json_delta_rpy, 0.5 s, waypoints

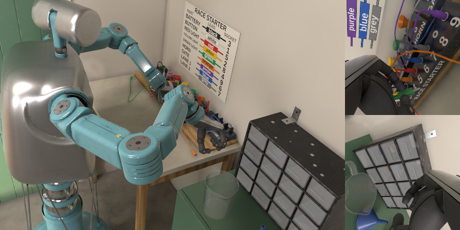R 477 -370 296, 4 -50 -86, 100 9 0, 12, tips 17 28 107, 17 66 108, 7 43 74. L 535 285 105, -14 53 -83, -96 -28 -2, 1, tips 18 -34 106, 19 -56 108, 7 -45 62. Base. Camera 11 -1044 994, 34 75 -58, 93 -35 9

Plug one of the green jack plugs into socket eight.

{"right": {"position": {"x": -0.1, "y": 0.1, "z": -0.2}, "rotation": {"roll": 0.1, "pitch": 0.0, "yaw": 0.0}, "thumb": {"thumb_x": -0.1, "thumb_y": -0.1, "thumb_z": 0.0}, "index": {"index_x": -0.2, "index_y": 0.6, "index_z": 0.3}, "middle": {"middle_x": 0.0, "middle_y": 0.0, "middle_z": 0.1}}, "left": {"position": {"x": 65.0, "y": -93.5, "z": -6.0}, "rotation": {"roll": 24.1, "pitch": 6.3, "yaw": -22.8}, "grip": 0.00, "thumb": {"thumb_x": 1.0, "thumb_y": -7.0, "thumb_z": -3.0}, "index": {"index_x": 1.1, "index_y": 7.0, "index_z": -4.0}, "middle": {"middle_x": 0.0, "middle_y": 0.0, "middle_z": -0.1}}}
